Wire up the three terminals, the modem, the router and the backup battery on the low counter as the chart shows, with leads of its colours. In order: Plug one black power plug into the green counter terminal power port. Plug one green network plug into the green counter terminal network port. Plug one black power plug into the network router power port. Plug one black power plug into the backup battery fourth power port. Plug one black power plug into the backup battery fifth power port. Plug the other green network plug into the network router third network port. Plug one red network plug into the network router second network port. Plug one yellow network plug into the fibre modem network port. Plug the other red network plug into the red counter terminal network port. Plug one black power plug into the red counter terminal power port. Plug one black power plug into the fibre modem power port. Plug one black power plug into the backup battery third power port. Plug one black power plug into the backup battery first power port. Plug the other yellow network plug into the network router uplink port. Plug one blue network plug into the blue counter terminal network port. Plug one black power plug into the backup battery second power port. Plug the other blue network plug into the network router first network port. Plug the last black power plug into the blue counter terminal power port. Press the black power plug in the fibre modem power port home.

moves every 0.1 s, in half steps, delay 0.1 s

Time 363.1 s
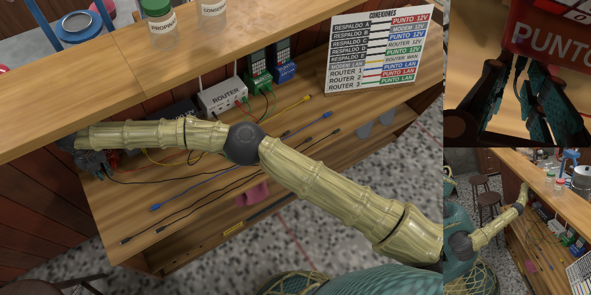C561 R391725352500600500586500551021e511664343

R535488437500484500521
R545492417500472500500e538484547
R552498407498462499500e534492541
R546502413499450498500e525498528
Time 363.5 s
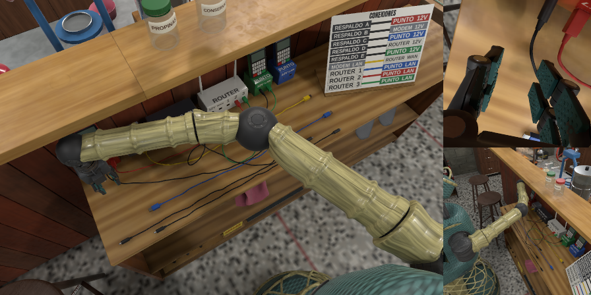C561 R399723337499600501577500564042e518660351

R536502427499440498500e516502517
R529504436496436499500e507504510
R527504443496434499500e506502508
R526504445498434499500e508506509
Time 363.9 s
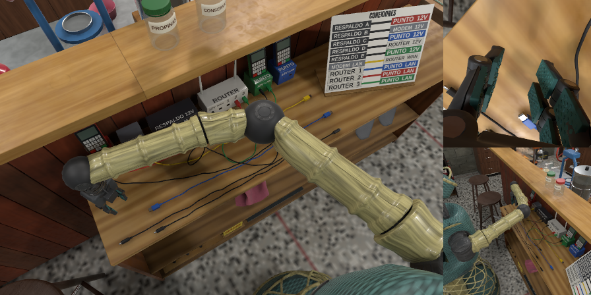C561 R407723322500600500541500591042e522660356

R527502443500436500500e503504505
R527504443501438498500e503506503
R526506445499438498500e500504500
R522502452498444499500
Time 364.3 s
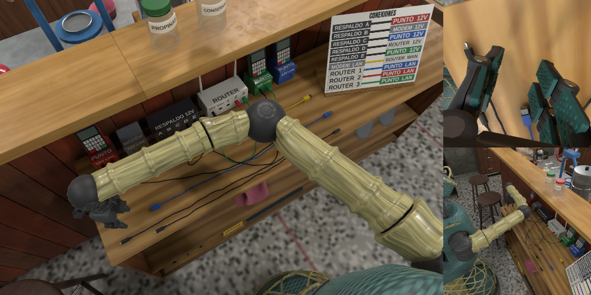C561 R413724310500600500493499600042e523661358

R521504456498450499500e498508499
R516498465498460499500e498508499
R513502470500468500500
R510502480500476500500
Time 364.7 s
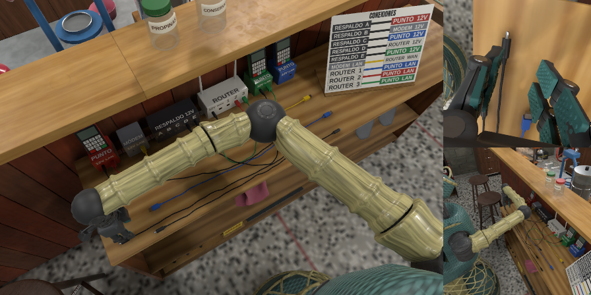C561 R417725301500600500459500591042e524661358

R506500485500484500500
hold
R501500498
hold
